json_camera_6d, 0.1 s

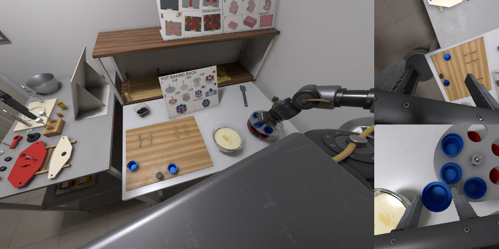R 419 -12 738, -1 26 97, 100 -1 1, 53. L -449 22 315, 0 58 81, 31 -77 55, 110. Base. Head -26 54. Camera 1510, 0 -58 -81
{"right": {"position": [0.419, -0.012, 0.738], "rotation": [-0.012, -0.966, 0.260, 1.000, -0.010, 0.009], "gripper": 0.053}, "left": {"position": [-0.449, 0.022, 0.315], "rotation": [-0.949, -0.256, 0.181, 0.314, -0.773, 0.552], "gripper": 0.110}, "base": [0.000, 0.000, 0.000], "head": [-0.449, 0.948]}

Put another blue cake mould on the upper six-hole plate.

{"right": {"position": [0.494, -0.018, 0.742], "rotation": [0.151, -0.956, 0.253, 0.987, 0.131, -0.093], "gripper": 0.040}, "left": {"position": [-0.449, 0.021, 0.315], "rotation": [-0.949, -0.257, 0.181, 0.314, -0.772, 0.552], "gripper": 0.110}, "base": [0.000, 0.000, 0.000], "head": [-0.448, 0.947]}
